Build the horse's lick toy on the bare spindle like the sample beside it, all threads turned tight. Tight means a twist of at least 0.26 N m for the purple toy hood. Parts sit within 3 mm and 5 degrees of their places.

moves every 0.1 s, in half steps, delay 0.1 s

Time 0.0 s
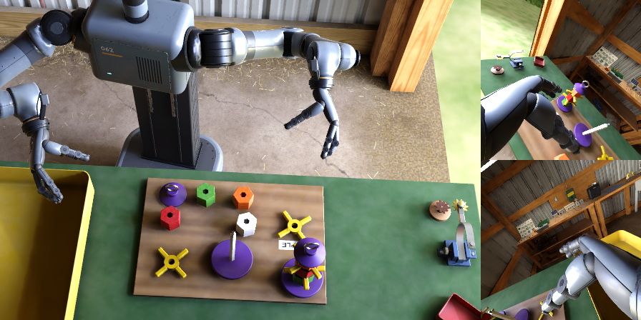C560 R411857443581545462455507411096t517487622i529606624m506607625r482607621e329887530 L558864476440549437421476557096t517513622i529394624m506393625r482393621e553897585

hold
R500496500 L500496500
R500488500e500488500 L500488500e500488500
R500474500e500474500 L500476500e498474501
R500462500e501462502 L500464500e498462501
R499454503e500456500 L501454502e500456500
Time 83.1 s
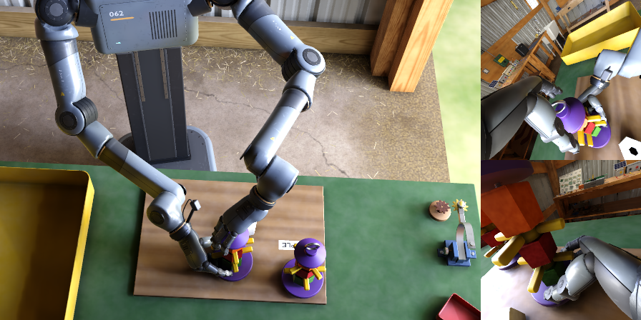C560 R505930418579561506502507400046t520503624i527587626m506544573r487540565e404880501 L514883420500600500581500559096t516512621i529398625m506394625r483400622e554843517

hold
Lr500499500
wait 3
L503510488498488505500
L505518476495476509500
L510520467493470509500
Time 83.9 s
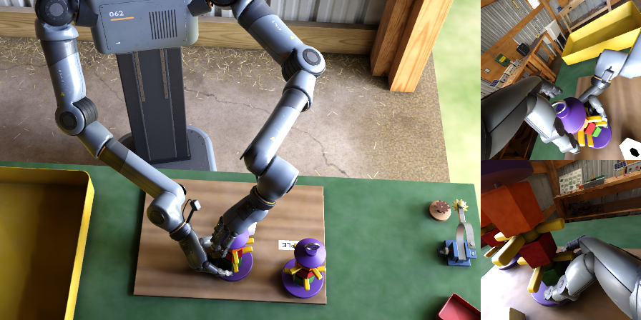C560 R505930418579561506502507400046t520503624i527587626m506544573r487540565e404880501 L515883419499600499579502562096t516513621i529398625m506393625r482393621e555844517

L514518461493470509500
L513514455491470508500
L508508448491470508500
L500504445493468505500e482500479
L492502442498468501500
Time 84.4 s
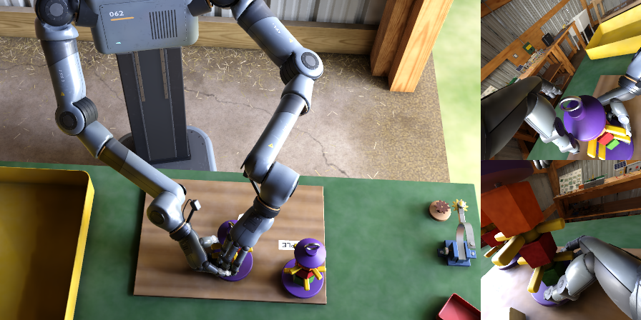C560 R505930418579561506502507400046t520503624i527587626m506544573r487540565e404880501 L517887409492599490558512580096t516513621i529398625m506393625r482393621e553848518

L483502446500470500500t501500501
R495518498 L475504452500470500500
L467502464500470500500t503499501
L464502477500470500500t504498501
L461504491500468500500t506499501
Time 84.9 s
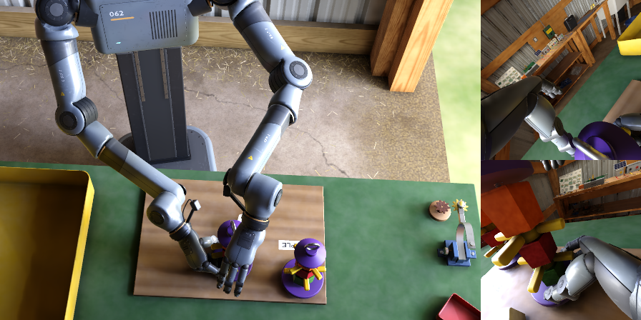C560 R505930418579561506502507400046t520503624i527587626m506544573r487540565e404880501 L513887396495599488533513593096t513513621i529398625m506393625r482393621e545847511

L462504503500468500500t506502500
L469504518500468500500t505504499
L477502527502468499500t503505498
L488504538502468499500
R496518500 L499502544500470500500t500506498
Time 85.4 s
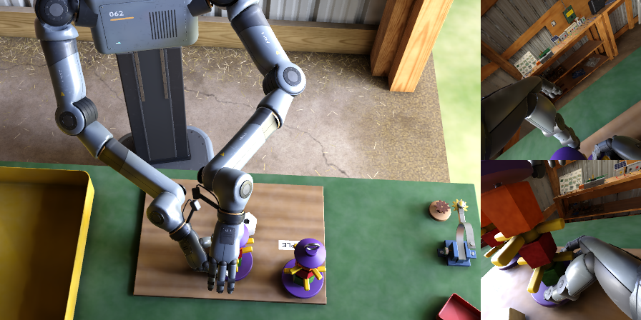C560 R505930418579561506502507400047t520502624i527587626m506544573r487540565e404880501 L505887398499599487505514599096t520509623i529398625m506393625r482393621e542852511

L512502547500478500500t498506498
L517502545502486499500e530506528
L527504541t496505498
L533502536t495503498
L540504526t495502499
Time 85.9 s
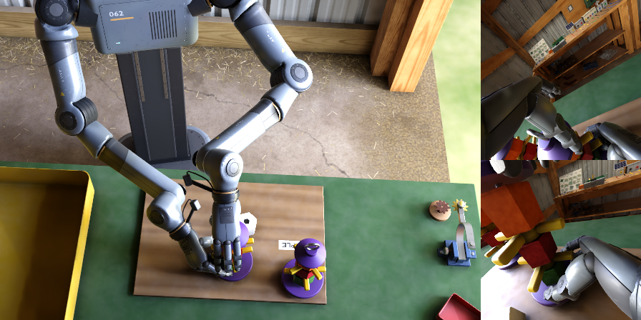C560 R505930418579561506502507400046t520503624i527588626m506544573r487540565e404880501 L507887411502599486488514598096t521515621i529398625m506393625r482393621e549856518

L547502517t495500500
R497518497 L552504504t496498501
L551504491t496497501
L544504481500500500500t497495502
L532504477
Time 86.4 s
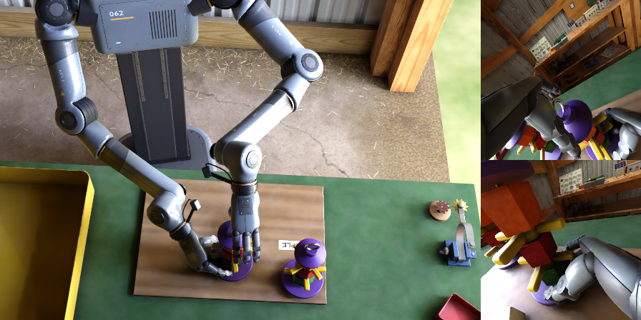C560 R505930418579561506502507400047t520503624i527588626m506544573r487540565e404880501 L518887415502599487488513598096t516518620i529398625m506393625r482393621e555855525

L523504477t500494502
R495518498 L514504481t501494502
L507504486t502494503
Lt502494503
hold
